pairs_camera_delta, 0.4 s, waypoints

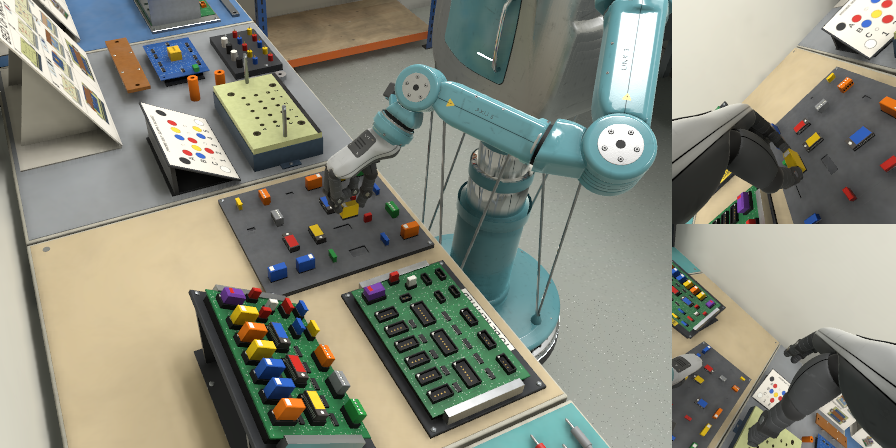R -10 -356 975, -1 74 67, -91 27 -32, 96, tips 15 -12 123, 21 106 124, 4 106 125. L 21 -33 1088, -2 75 66, 91 -27 33, 13, tips 15 -27 124, 16 -65 125, 6 -44 66. Base. Camera 780, 1 -74 -67

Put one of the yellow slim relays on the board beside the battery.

R: position x=+0 y=+0 z=+0 | L: position x=+27 y=+55 z=-69 rotation rx=+0.1 ry=+0.0 rz=+0.0 grip=-13 thumb thumb_x=+1 thumb_y=-11 thumb_z=-3 index index_x=+2 index_y=+12 index_z=-3 middle middle_x=+0 middle_y=+0 middle_z=-3 | base forward=+0 left=+0 turn_left=+0.0
